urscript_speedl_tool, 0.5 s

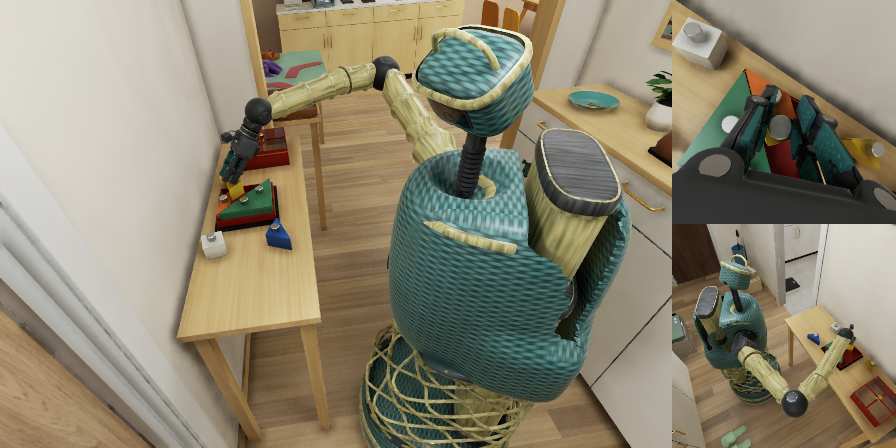R -386 625 1006, -54 80 -26, -44 0 90, 26. Base. Camera 775, -3 65 76, 100 5 0

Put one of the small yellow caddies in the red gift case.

speedl(in_tool([-0.040, -0.006, 0.055, 0.00, 0.00, -0.01]), a=5)
rq_move(218)
set_base([0.000, 0.000, 0.000])
